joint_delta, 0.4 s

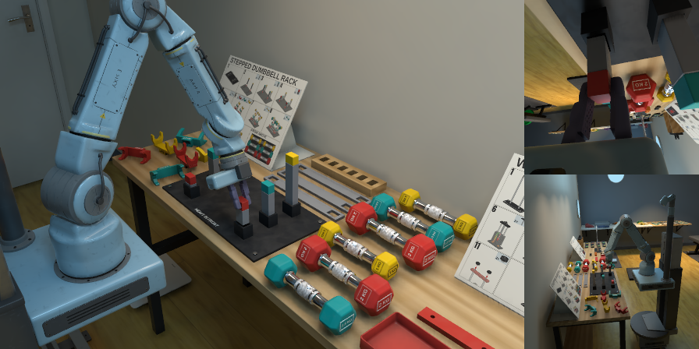R joints -20 28 -27 133 -39 26 110, 422 -91 105, 0 -41 -91, 100 0 0, 19. Torso joints 510. Base. Camera -183 -962 745, 53 70 -47, 79 -61 -2

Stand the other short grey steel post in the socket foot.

R495516492504496477513482
